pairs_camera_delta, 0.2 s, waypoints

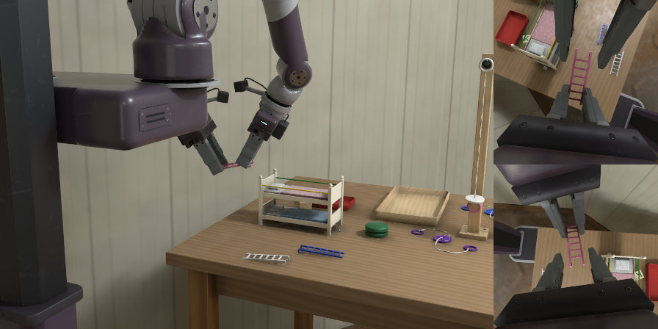R 0 -17 1365, -44 80 41, 24 -34 91, 48. L -63 2 1389, 49 85 21, -23 35 -91, 28. Base. Camera 480, 0 -97 -22

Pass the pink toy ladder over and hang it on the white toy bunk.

R: position x=+12 y=-14 z=-11 rotation rx=-0.1 ry=+2.4 rz=+0.6 | L: position x=+9 y=+3 z=-2 rotation rx=-0.1 ry=-2.9 rz=+1.4 grip=-3 | base forward=+0 left=+0 turn_left=+0.0
